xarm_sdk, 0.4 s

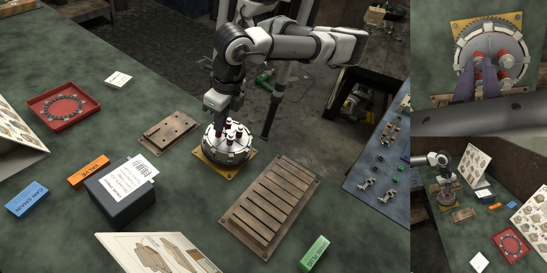R 710 42 119, 0 0 -100, -97 24 0, 11. Base. Camera 1192 152 610, -64 -20 -74, -36 93 7
arm.set_servo_cartesian([710.4, 42.1, 118.6, -179.8, -0.1, -103.8])
arm.set_gripper_position(83)
base.move(0.0, 0.0, 0.0)

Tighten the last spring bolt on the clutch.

arm.set_servo_cartesian([710.7, 42.0, 117.5, -179.9, -0.2, -159.2])
arm.set_gripper_position(0)
base.move(-0.2, 0.1, 0.0)
